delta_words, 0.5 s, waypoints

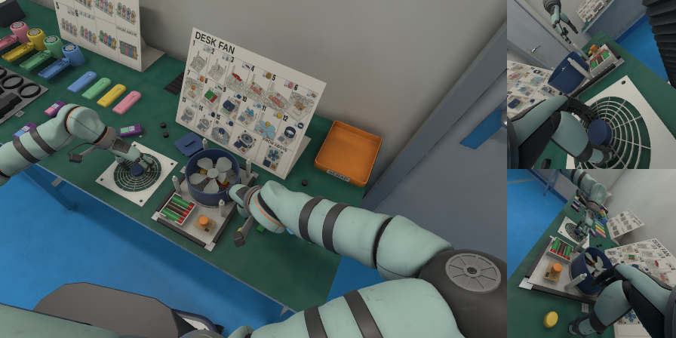R -5 624 289, 0 100 0, -55 0 83, 43, tips 13 1 104, 13 77 105, 5 36 62. L -311 720 459, 1 100 0, -99 0 12, 54, tips 13 -6 104, 18 -72 105, 4 -72 105. Base. Camera 738, 4 84 55, 100 -4 0

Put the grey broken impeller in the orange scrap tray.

R left 55 down 2 away 90 cw 37 close 20t500513500i500487500m500501500 L down 1 away 1 open 1t500500500i500500500m500500500 B500500500
